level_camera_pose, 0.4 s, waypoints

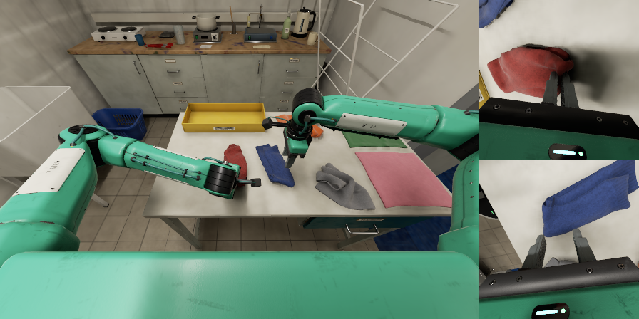R 167 441 351, 0 100 1, 3 -1 100, 44. L -19 543 318, 15 87 48, -25 50 -83, 7. Base. Head 0 52. Camera 1426, 0 79 62, 100 0 0
R542610338500600501503499600044 L495636329515587548475550417007 B500500500 E500500

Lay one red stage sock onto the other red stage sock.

L495636329514587548475550417026
